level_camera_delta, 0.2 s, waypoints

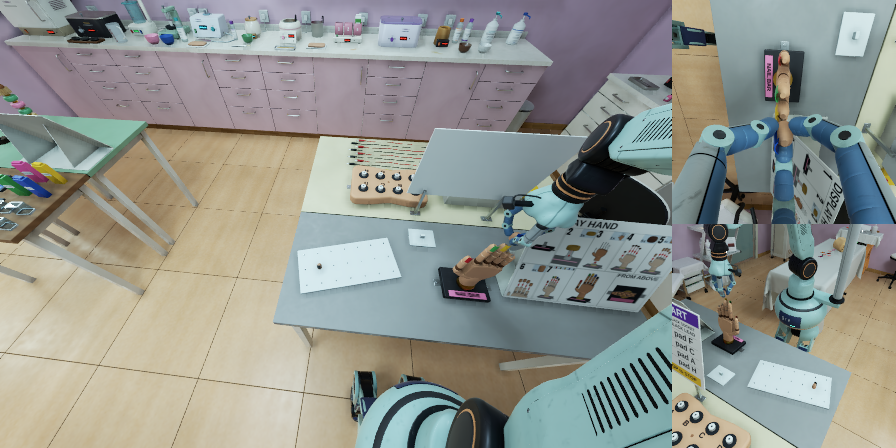R 435 454 296, -1 100 0, 55 0 84, 12, tips 0 -15 146, 13 7 146, -11 6 146. Base. Camera 763, 0 81 59, 100 0 0

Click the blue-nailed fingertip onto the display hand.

R517511497499506499488t500512494i484491490m514491491 B500500500
